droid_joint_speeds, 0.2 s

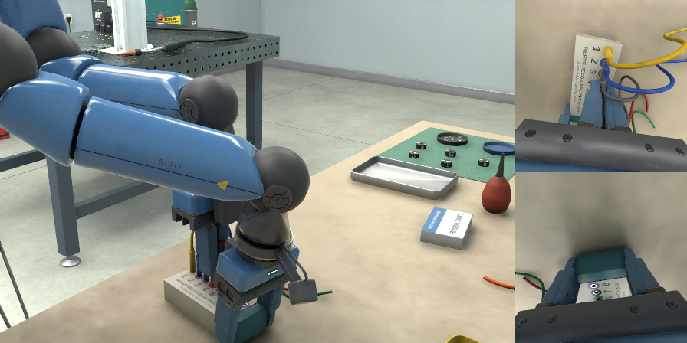R joints -12 34 39 11 -82 -131, 550 -70 19, -18 15 -97, -63 -78 0, 60. L joints -28 19 73 0 -93 -10, 496 -9 70, 0 0 -100, 63 78 0, 7. Torso joints 830. Base. Camera 658 -722 482, -13 93 -36, 99 14 0

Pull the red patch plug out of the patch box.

[0.00, -0.02, 0.03, 0.00, -0.01, 0.01, 0.48, 0.00, -0.02, 0.11, 0.00, -0.09, 0.00, 1.00, 0.001, 0.000, 0.000, 0.00]
